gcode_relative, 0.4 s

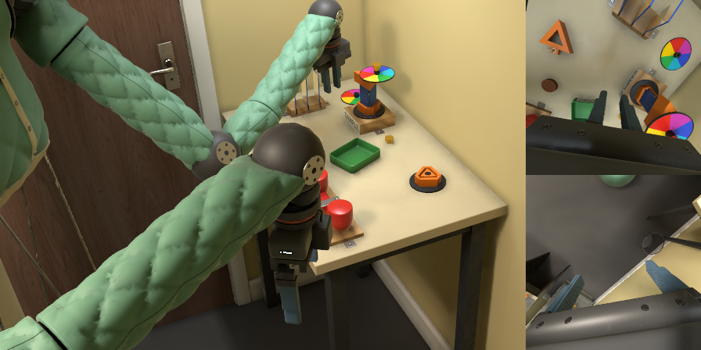R 743 -218 387, 0 0 -100, 0 100 0, 110. L 608 765 154, 2 6 -100, 64 77 6, 24. Base. Camera 937 -899 1072, -26 78 -57, 96 24 -11

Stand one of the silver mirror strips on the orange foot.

T1 G91 G1 X0.0 Y1.5 Z0.3 A-0.1 B0.0 C0.0 S110.0
T2 G91 G1 X-50.6 Y88.8 Z10.7 A0.2 B4.0 C-12.9 S23.7
